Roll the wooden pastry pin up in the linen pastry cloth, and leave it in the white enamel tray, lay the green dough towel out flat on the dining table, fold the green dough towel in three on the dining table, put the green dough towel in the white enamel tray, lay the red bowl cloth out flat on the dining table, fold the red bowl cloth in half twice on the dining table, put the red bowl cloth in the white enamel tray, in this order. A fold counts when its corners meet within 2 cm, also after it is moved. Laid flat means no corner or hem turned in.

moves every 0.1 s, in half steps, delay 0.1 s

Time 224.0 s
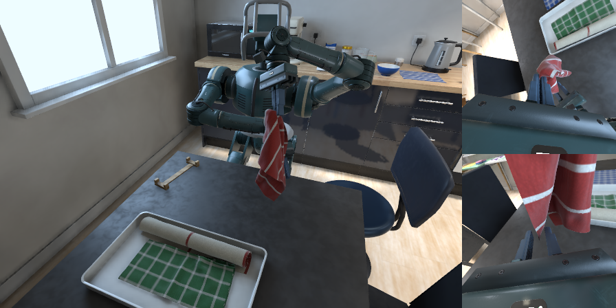C532 R543632426511542410401500487020e464604495 L532575422501581442448550569002e601556463

R499504497
hold
hold
hold
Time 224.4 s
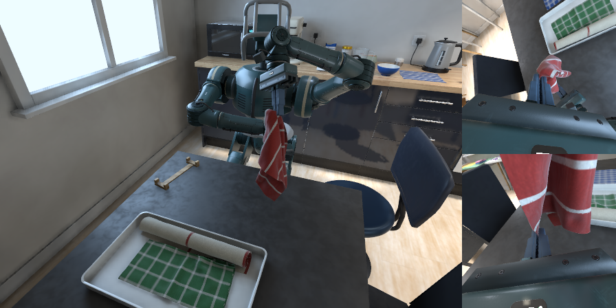C532 R542633426512542410401500487002e464605495 L532575422501581442448550569002e601556463

hold
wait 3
R495498502501500503500 L503502499
R486494504502500505500 L506504494502502501500e510500507
R473490508504500509500 L513506489504506505500e521500511
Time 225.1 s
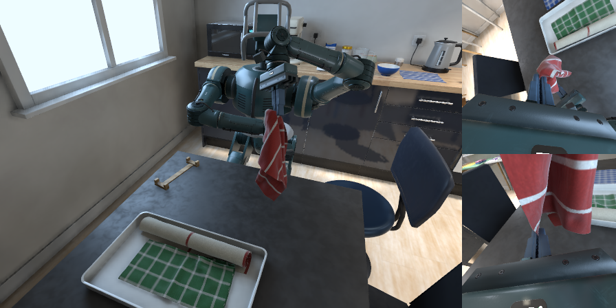C532 R542633426511543410401499487002e464605495 L532575422501581442448550569002e601556463

R462486512509500514500 L517508484505508507500e532500512
R448480517510498519500 L525512479507510508500e541504508
R436476523512496524500 L529518475508514511500e546516504
R425468521515496528500 L533526472511516513500
